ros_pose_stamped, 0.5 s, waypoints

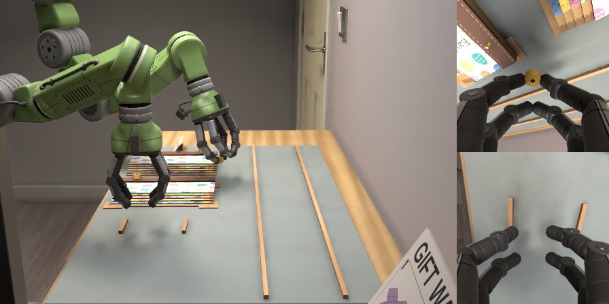R 451 -262 884, 0 0 -100, 96 28 0, 32, tips 18 -24 147, 18 23 146, -18 23 146, -18 -23 146. L 555 31 882, 37 -15 -92, 37 93 0, 14, tips 18 15 146, 18 -16 147, -18 -6 144, -18 7 143. Base. Camera 814 -1230 1289, -19 94 -30, 98 19 -1
right_pose: {position: {x: 0.4515, y: -0.2620, z: 0.8837}, orientation: {x: 0.600, y: 0.800, z: -0.002, w: 0.001}}
right_gripper: {position: 0.0316}
right_thumb: {thumb_x: 0.0184, thumb_y: -0.0241, thumb_z: 0.1469}
right_index: {index_x: 0.0184, index_y: 0.0235, index_z: 0.1461}
right_middle: {middle_x: -0.0184, middle_y: 0.0234, middle_z: 0.1462}
right_ring: {ring_x: -0.0184, ring_y: -0.0234, ring_z: 0.1463}
left_pose: {position: {x: 0.5555, y: 0.0310, z: 0.8817}, orientation: {x: 0.184, y: 0.961, z: -0.038, w: 0.202}}
left_gripper: {position: 0.0145}
left_thumb: {thumb_x: 0.0185, thumb_y: 0.0145, thumb_z: 0.1464}
left_index: {index_x: 0.0184, index_y: -0.0159, index_z: 0.1466}
left_middle: {middle_x: -0.0184, middle_y: -0.0064, middle_z: 0.1436}
left_ring: {ring_x: -0.0184, ring_y: 0.0070, ring_z: 0.1435}
base: {forward: 0.0000, left: 0.0000, turn_left: 0.000}

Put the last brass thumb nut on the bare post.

right_gripper: {position: 0.0315}
right_thumb: {thumb_x: 0.0184, thumb_y: -0.0245, thumb_z: 0.1465}
right_index: {index_x: 0.0184, index_y: 0.0232, index_z: 0.1459}
right_middle: {middle_x: -0.0184, middle_y: 0.0235, middle_z: 0.1461}
right_ring: {ring_x: -0.0184, ring_y: -0.0231, ring_z: 0.1463}
left_pose: {position: {x: 0.5203, y: -0.0186, z: 0.8677}, orientation: {x: 0.222, y: 0.952, z: -0.047, w: 0.204}}
left_gripper: {position: 0.0002}
left_thumb: {thumb_x: 0.0185, thumb_y: 0.0096, thumb_z: 0.1444}
left_index: {index_x: 0.0184, index_y: -0.0099, index_z: 0.1446}
left_middle: {middle_x: -0.0184, middle_y: -0.0086, middle_z: 0.1446}
left_ring: {ring_x: -0.0184, ring_y: 0.0090, ring_z: 0.1444}
base: {forward: 0.0001, left: -0.0006, turn_left: 0.000}
